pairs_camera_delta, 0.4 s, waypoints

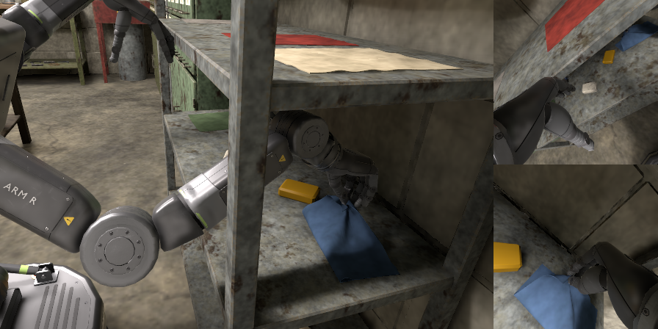R 203 64 671, 19 83 53, 87 -39 30, 0, tips 15 39 124, 23 50 126, 5 50 126, -12 47 122, -27 49 109. L -230 -237 742, -5 90 44, -95 10 -29, 96, tips 15 12 123, 21 -106 124, 4 -106 125, -13 -107 122, -28 -104 102. Camera 1023, 4 -90 -44

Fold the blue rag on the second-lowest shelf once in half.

R: position x=-4 y=+0 z=+11 rotation rx=-0.2 ry=-4.5 rz=+0.2 thumb thumb_x=+2 thumb_y=+19 thumb_z=-7 index index_x=-3 index_y=-12 index_z=-5 middle middle_x=+0 middle_y=-6 middle_z=-3 ring ring_x=+0 ring_y=+1 ring_z=+0 little little_x=+0 little_y=+1 little_z=+0 | L: position x=+0 y=+0 z=+1
